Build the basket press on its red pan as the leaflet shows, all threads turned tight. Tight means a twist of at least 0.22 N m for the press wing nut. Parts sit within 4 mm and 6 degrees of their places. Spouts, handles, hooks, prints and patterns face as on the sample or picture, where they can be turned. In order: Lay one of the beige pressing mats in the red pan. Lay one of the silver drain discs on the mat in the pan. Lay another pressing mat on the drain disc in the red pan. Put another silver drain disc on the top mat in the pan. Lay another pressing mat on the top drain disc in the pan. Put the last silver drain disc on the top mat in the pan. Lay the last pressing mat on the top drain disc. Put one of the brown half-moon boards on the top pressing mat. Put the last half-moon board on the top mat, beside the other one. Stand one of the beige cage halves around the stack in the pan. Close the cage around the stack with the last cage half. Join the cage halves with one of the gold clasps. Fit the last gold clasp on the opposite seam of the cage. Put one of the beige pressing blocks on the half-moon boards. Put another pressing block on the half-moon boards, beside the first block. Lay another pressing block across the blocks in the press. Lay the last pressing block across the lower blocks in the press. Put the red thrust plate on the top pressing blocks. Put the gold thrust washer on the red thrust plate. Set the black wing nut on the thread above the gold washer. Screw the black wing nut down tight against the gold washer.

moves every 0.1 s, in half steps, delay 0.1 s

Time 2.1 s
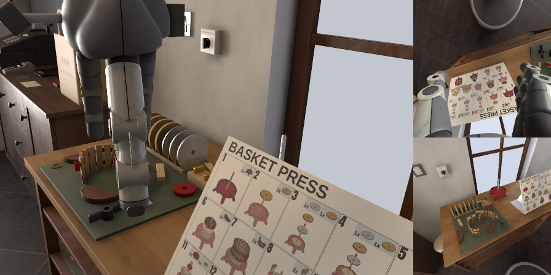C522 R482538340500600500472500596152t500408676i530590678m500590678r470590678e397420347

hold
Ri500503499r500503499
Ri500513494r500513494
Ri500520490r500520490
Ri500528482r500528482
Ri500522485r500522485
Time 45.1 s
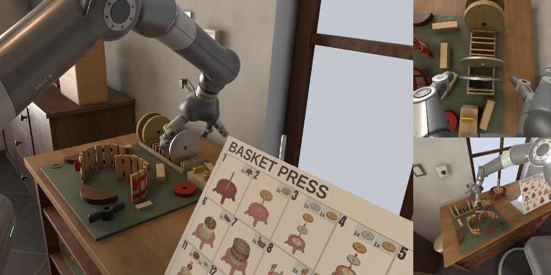C522 R492602504469587539579500561126t500425676i530625657m500574678r470625657e462502401

R499530497500500500500
hold
R500504500
hold
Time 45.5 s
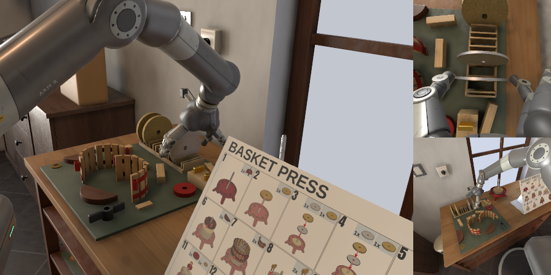C522 R492608503469586540579500561126t500425676i530625657m500574678r470625657e464505401

hold
Rt500510500i500501498m500491500r500501498
Rm500483502
Rt500510500m500483502r500502498
Rt500508500i500502499m500483501
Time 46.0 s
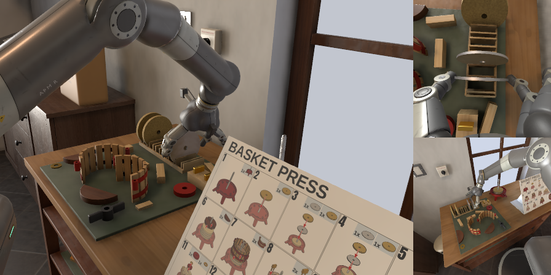C522 R492608503469586540579500561109t500432676i530625656m500564679r470625656e464505402

Rt500510499i500500501m500483500
Rt500512500i500500501m500483500
Rt500515500
Rt500519500
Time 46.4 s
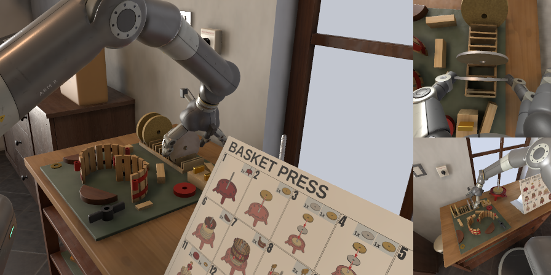C522 R492608503469586540579500561106t500432675i530626656m500562679r470627655e464505402

Rt500523500i500501499
Rt500526500
hold
hold
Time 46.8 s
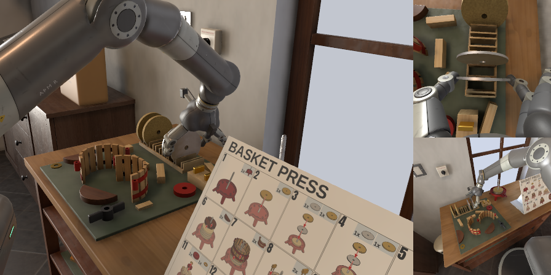C522 R492608503469586540579501561105t500437676i530625656m500566679r470627655e464505402

R500480500
R503458499
R507434493496500495500
R516420484490500490500
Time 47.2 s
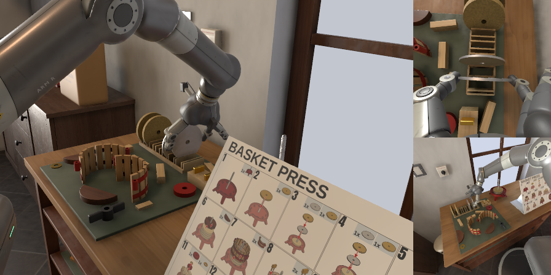C522 R492602503469587539579500561106t500440676i530626656m500569679r470627655e463504401

R530422470480500484500
R546432454469498478500
R556440447463498472500
R560444444462498471500
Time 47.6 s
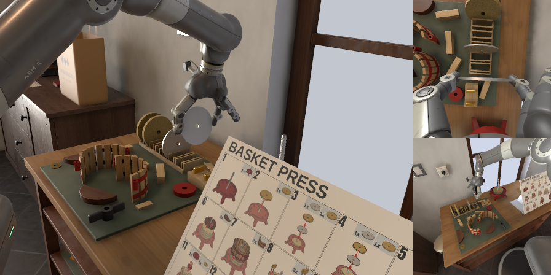C522 R501586495482596523579500561106t500440676i530626656m500569679r470627655e456497402

R560448444460498470500
R561452443459498467500
R561456443459498467500
R561458440458498466500
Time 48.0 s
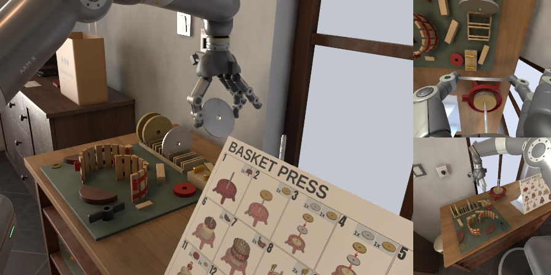C522 R515574482505600495578499562106t500440676i530626656m500569679r470627655e450498408

R564464439457498468500
R564466439457498468500
R564470439458498466500
R564476439458498466500
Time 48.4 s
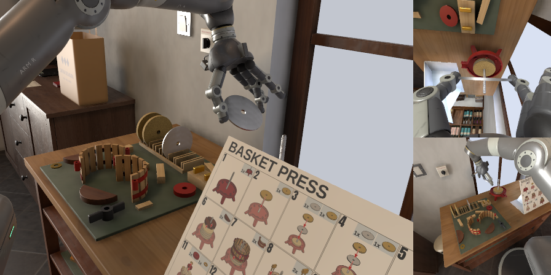C522 R529566468528589465578500563106t500440676i530626656m500569679r470627655e447502415

R564482439458498466500
R564492439458498466500
R560508442461498468500
R551526450466498472500
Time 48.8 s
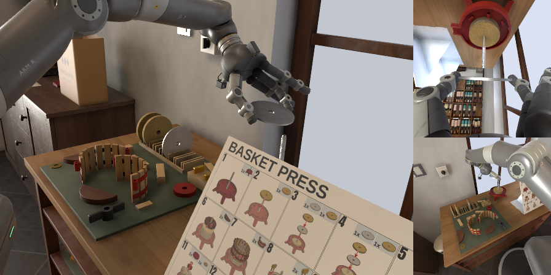C522 R543562454548566442577500564105t500440676i530626656m500569679r470627655e444506420

R535532466476500481500
R516532484488500492500
R505520496495498497500
hold
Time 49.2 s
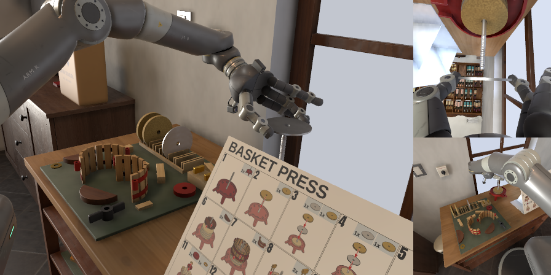C522 R550568447555551434577500564105t500440676i530626656m500569679r470627655e444512424

hold
hold
R496510492
R491522489501500498500
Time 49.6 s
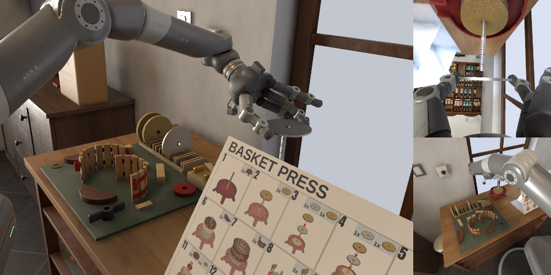C522 R550569447556550434577500564105t500441676i530626656m500569679r470627655e444512424

R493528493
R497534498
R500554500e513516502
R501572498
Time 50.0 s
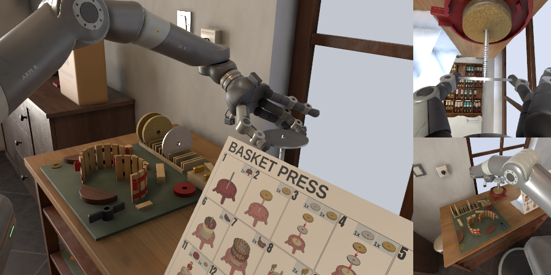C522 R549576446556550434577499564105t500441676i530626656m500569679r470627655e444511424

R501584498
R499586502
R500572500
R501554498
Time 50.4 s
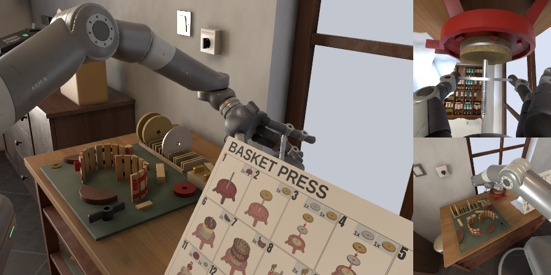C522 R549595446556550434577500564105t500441676i530626656m500569679r470627655e447519427

R500536500
R499524502
R500510500
hold
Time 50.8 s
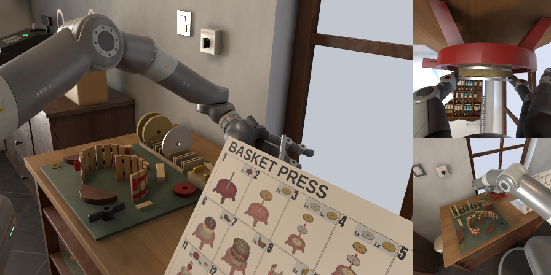C522 R549602446556550434577499564105t500441676i530626656m500569679r470627655e448524429

R498500499502500501500
hold
hold
Rt500497500i500501499m500482501
R500502500t500499500m500494501
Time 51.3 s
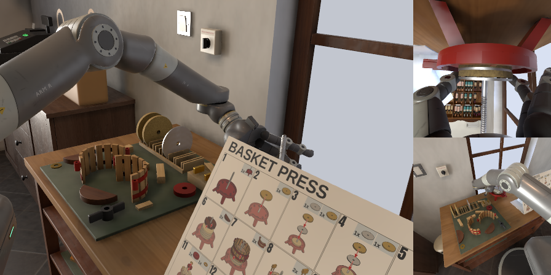C522 R549602446556551434577499564105t500441676i530626656m500570679r470627655e449523428

Ri500501500m500501500
R498498499t500501500i500501500m500504500
R500480500t500499500m500505500
R499458502t500497500m500505500
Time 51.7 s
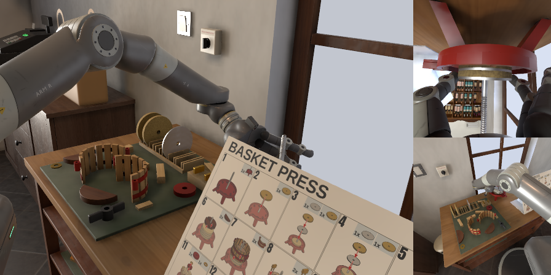C522 R549602446556551434577499564110t500438676i530626656m500571679r470627655e449523428

R492436509505500503500t500488500i500499501m500505500r500499501
R481428521509500508500t500488500m500502499
R462444542517500517500i500499501m500498500
R442470562527502524500t500495500r500499501
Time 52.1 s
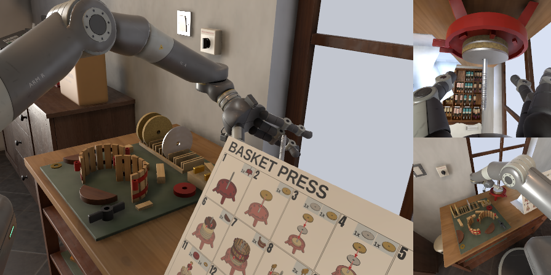C522 R546589450553557437576500565124t500428676i530626656m500576678r470626656e446516426

R434482571532502527500t500497500m500498500
R433488573534502528500
R434492571534502528500
R433496573534502528500
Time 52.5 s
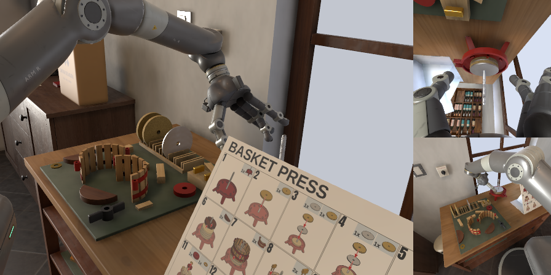C522 R530585466539580454577500564125t500425676i530625657m500573678r470625656e445509422

R434496571534502528500m500501500
R434498571534502528500
R434498574534502528500
R434502574534500528500
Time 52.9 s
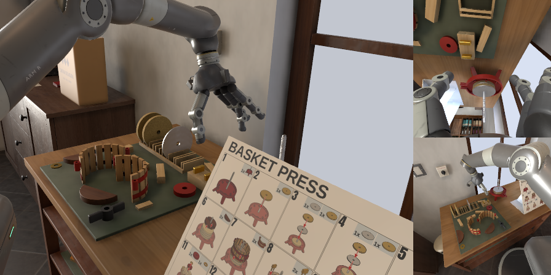C522 R515585483520595475578500563126t500424676i530625657m500574678r470625656e446506419

R434502571534500528500
R434502571536502529500
R434504571537502528500
R434506571537502528500
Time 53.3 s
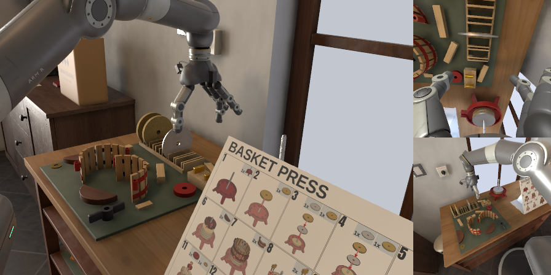C522 R500585500499600500578500563126t500424676i530625657m500574678r470625657e449505416

R433504573536502529500
R436506572534502528500
R436508572535502527500e530506482
R434508571537502528500
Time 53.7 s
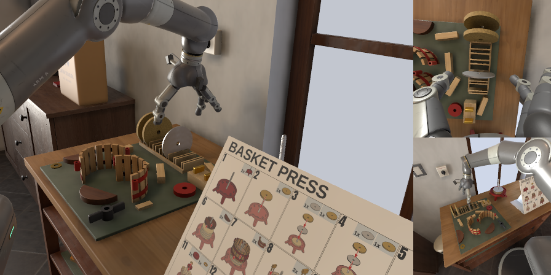C522 R484586516480595525578500562126t500424676i530625657m500574678r470625657e452505413

R437508566535502527500
R442510562532502524500
R457508548524502519500
R472506530515502513500
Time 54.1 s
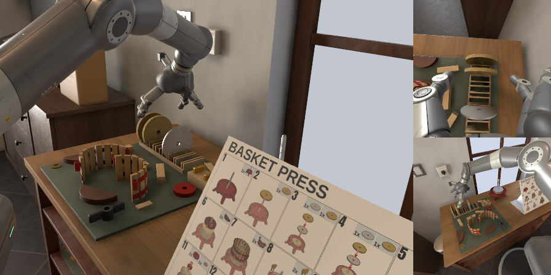C522 R471587531464581546579500562126t500424676i530625657m500574678r470625657e458508410

R488504514510502507500
hold
hold
R500500500
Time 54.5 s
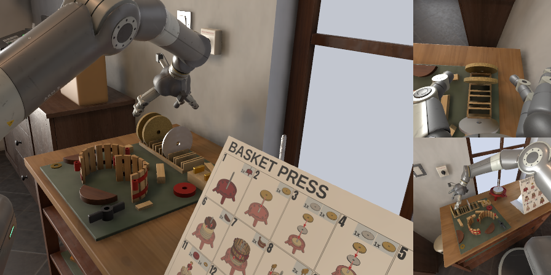C522 R468587534461577551579499561126t500424676i530625657m500574678r470625657e460509410

R500502500
R500516500
R500532500
R500548500499500502500
R501556498
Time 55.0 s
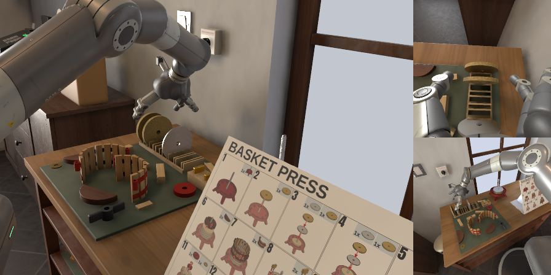C522 R468591534461576551579500561126t500424676i530625657m500574678r470625657e461511410

R501558498
R500556500
R500544500
R498530499
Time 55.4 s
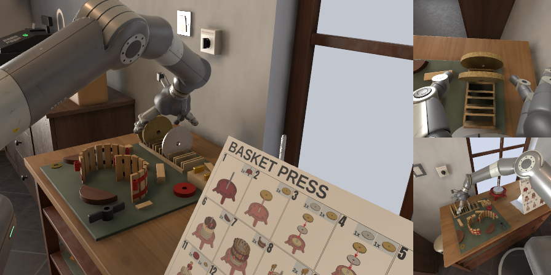C522 R468604534460576551579501561126t500424676i530625657m500574678r470625657e464517412

R499514497
hold
hold
hold
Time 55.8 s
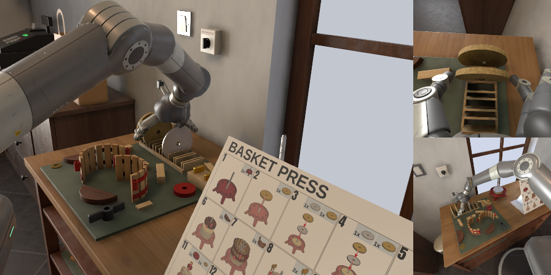C522 R468608534460576551579500561126t500424676i530625657m500574678r470625657e465518412

hold
Rt500509500i500501499m500492500r500501499
Rm500483502
Rt500509500m500483502
R500500500t500509500i500502498m500483501
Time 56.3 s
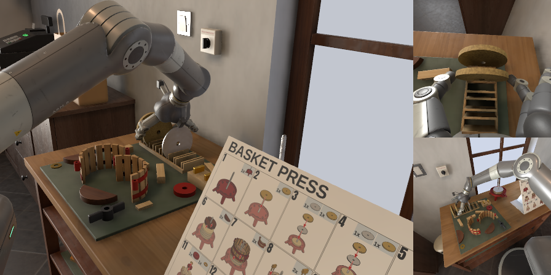C522 R468608534460576551579500561110t500431676i530625657m500564679r470626656e465518412

Rt500509499m500483500
Rt500511500m500483500
R500500500t500513500
Rt500518500
Rt500522500
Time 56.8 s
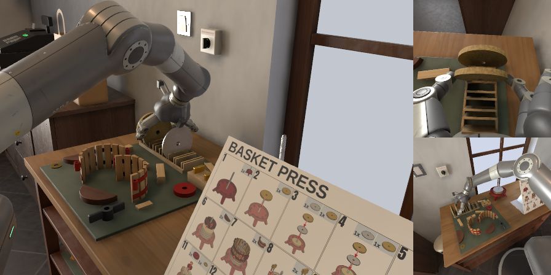C522 R468608534460576551579500561106t500431675i530625656m500561680r470626656e465518413

Rt500525500
hold
hold
R500480500
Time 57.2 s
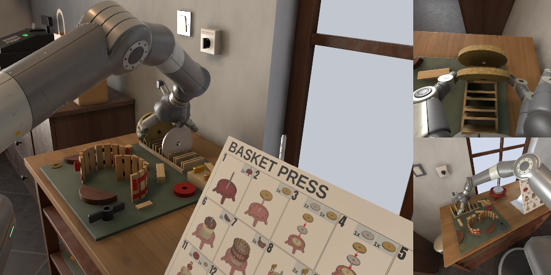C522 R468608534460576551579500561105t500437676i530625656m500566679r470626656e465518413

R503456499
R502428497
R507410493497498498500
R520408478490498493500
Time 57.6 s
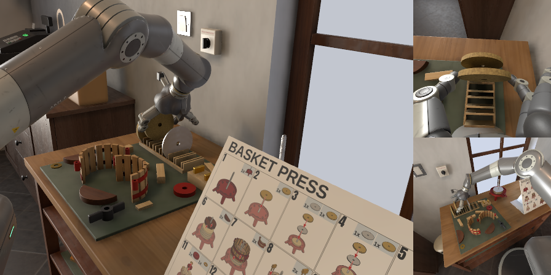C522 R468599534460576551579500561105t500439676i530625656m500568679r470626656e463514411

R533416462485498487500
R546426451480498484500
R553436444475500480500
R560448437471500478500
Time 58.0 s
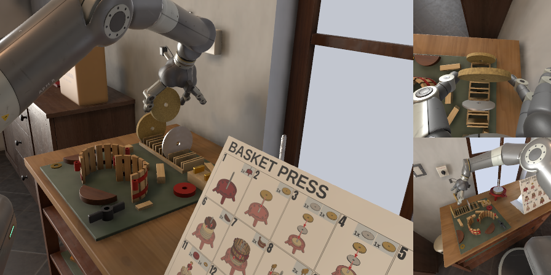C522 R476580526467584542579500562105t500439676i530625656m500568679r470626656e457505409

R563456434471498478500
R567464432469498478500
R567470432467498477500
R565474431468498476500
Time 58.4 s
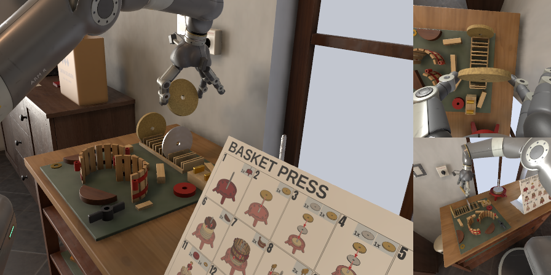C522 R490570511482595523579500562105t500439676i530625656m500568679r470626656e453502410

R566478429468498476500
R569480428468498476500
R568486430467498475500
R567490427468498473500
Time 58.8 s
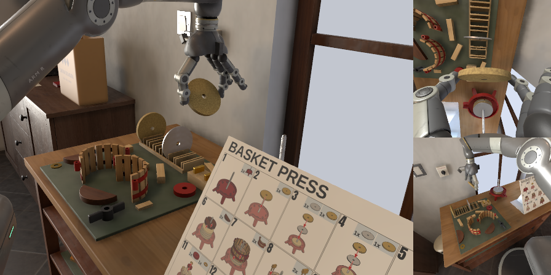C522 R505565495499600501578500562105t500439676i530625656m500568679r470626656e451503413

R567492427468498473500
R568492426467498475500
R569496428467498475500
R569500428467498475500
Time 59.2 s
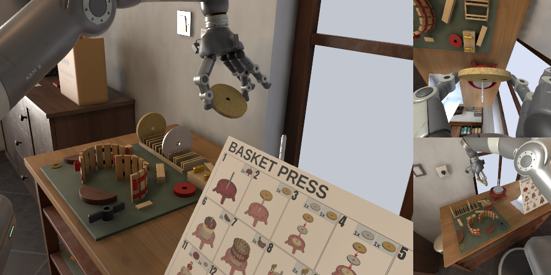C522 R521562479518596478577500563105t500439676i530625656m500568679r470626656e449504415

R570502427468498473500
R570506427469498474500
R570508427469498474500
R567514432469498474500
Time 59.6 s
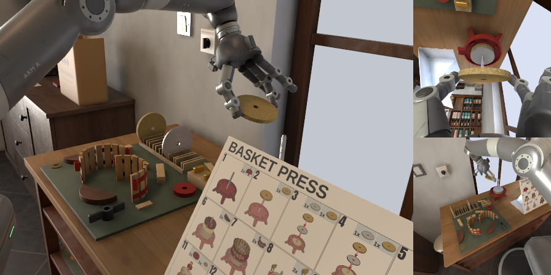C522 R536562462536583457577500564105t500439676i530625656m500568679r470626656e449505416

R559520439471498478500
R542522456480498484500
R525522474488498489500
R511514488
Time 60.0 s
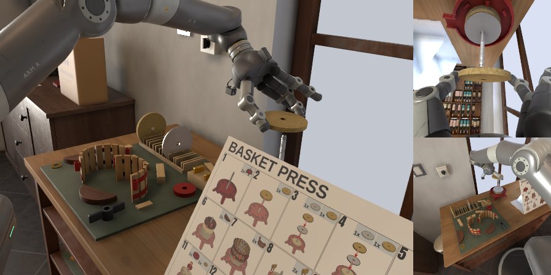C522 R549565449548567443576500565105t500439676i530625656m500568679r470626656e449506417

R502506497498500499500
hold
hold
R493512495
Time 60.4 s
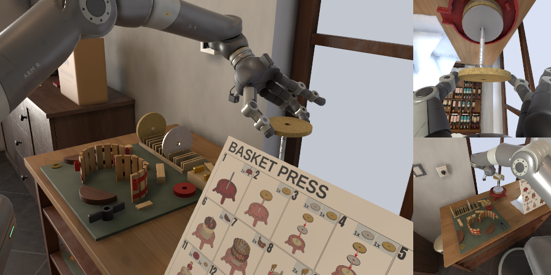C522 R551567448550564442576500565105t500439676i530625656m500568679r470626656e449507417

R488522492
R490528493e503496495
R497534498e508504498
R501552498
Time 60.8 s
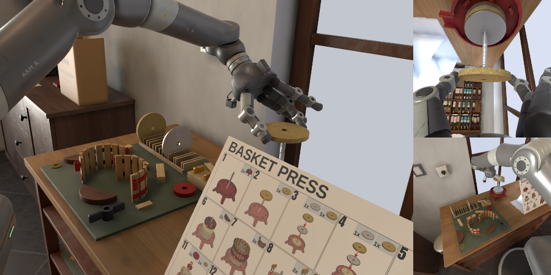C522 R549571447550564442576500565105t500439676i530625656m500568679r470626656e449505416

R500570500
R500580500
R501582498
R500572500
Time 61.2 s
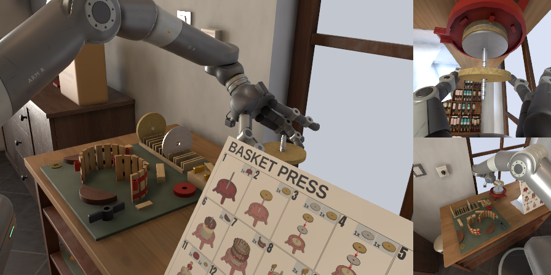C522 R549586446550564442576500565105t500439676i530625656m500568679r470626656e451510418

R498556499
R498534499
R500520500
R500508500
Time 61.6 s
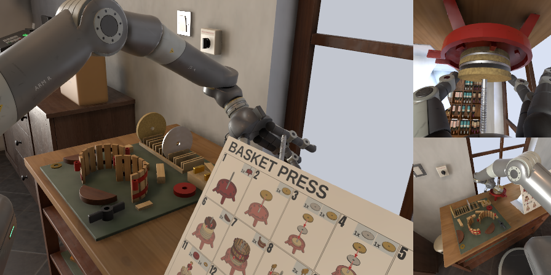C522 R549599446550564442576500565105t500439676i530625656m500568679r470626656e453515420

R500502500
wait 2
R500500500t500498500i500501499m500482501
Rt500499500m500494501
Ri500501500m500501500
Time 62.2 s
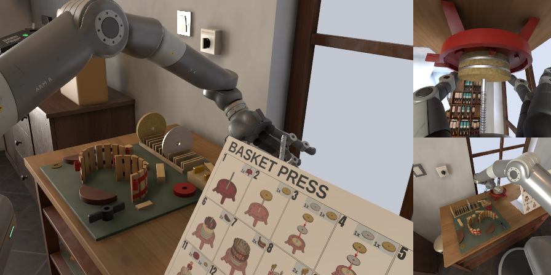C522 R549600446550564442576500565107t500437676i530625656m500567679r470626656e453515421

R498498499t500501500m500504500
R498482499t500499500m500505500
R500462500t500497500m500505500
R494440505503502502500t500489500m500506499r500499501
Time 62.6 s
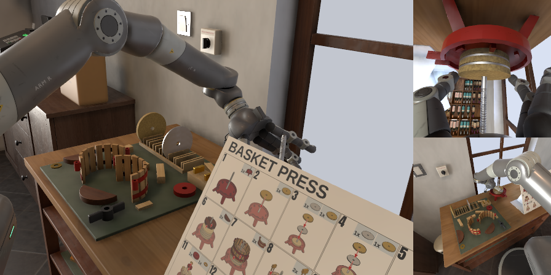C522 R549597446550564442576500565112t500436676i530626656m500571679r470626656e453514420

R485430514508502506500i500499501m500503499
R465444537520500516500t500491500m500500499
R445468555531502526500
R439484564534502531500
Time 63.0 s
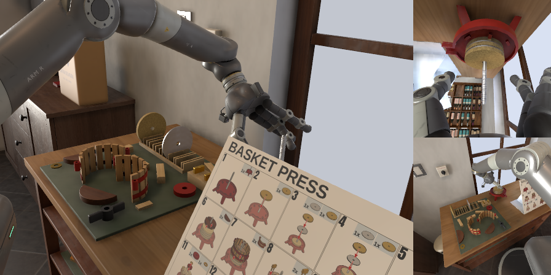C522 R543585453543575450577499564124t500426676i530625657m500574678r470625656e450507417

R436494568538502533500
R436496568539502532500
R436498565539502532500
R436502565539502532500
